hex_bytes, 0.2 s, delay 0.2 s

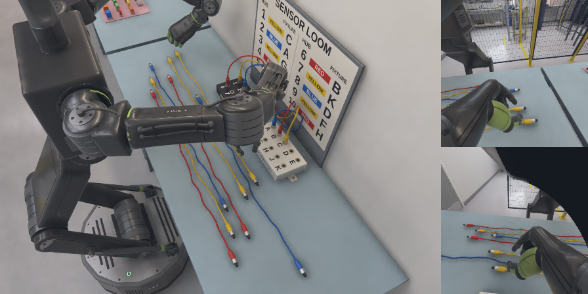R 82 783 589, 18 85 -49, -97 8 -21, 12, tips 15 28 124, 15 66 126, 6 44 74, -10 40 66, -21 39 59. L -172 786 1137, -25 85 46, 81 -8 58, 12, tips 15 -28 125, 15 -67 126, 6 -43 74, -10 -40 66, -21 -39 60. Base. Camera 896, 0 79 61, 100 0 0

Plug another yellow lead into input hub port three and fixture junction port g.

7737B08FD7E48D26EFDF980080080080080080080080080080080080080080080077284790082D8C9912DEA800800800800800800800800800800800800800800800800800800
